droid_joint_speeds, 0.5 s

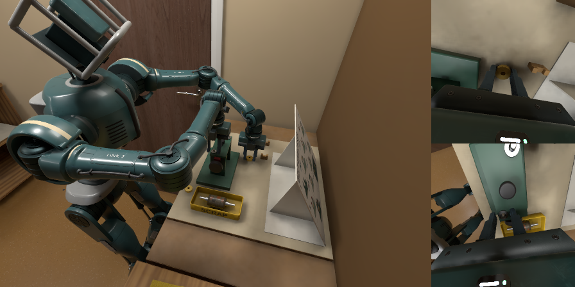R joints 91 2 -85 87 -89 94 0, 405 79 163, 0 1 -100, 100 -9 0, 29. L joints 85 34 -100 75 -91 76 -54, 548 208 32, 0 0 -100, 100 -9 0, 31. Torso joints 444. Base. Camera 512 -564 715, -12 77 -63, 99 17 2

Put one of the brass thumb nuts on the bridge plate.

[0.06, 0.17, 0.09, 0.31, 0.09, 0.09, -0.25, 0.61, 0.22, 0.09, 0.09, 0.21, 0.10, 0.24, 0.15, 0.80, 0.000, 0.000, 0.000, 0.000]
